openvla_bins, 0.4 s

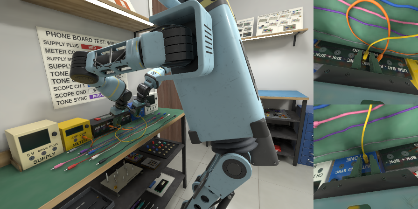R -150 74 1077, -30 85 43, -55 22 -81, 23. L -251 118 918, -31 85 43, -55 21 -81, 23. Base. Camera 1143, -6 -97 -22

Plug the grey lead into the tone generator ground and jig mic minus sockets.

139 101 124 131 139 134 53 126 105 105 130 113 127 53 128 128 128
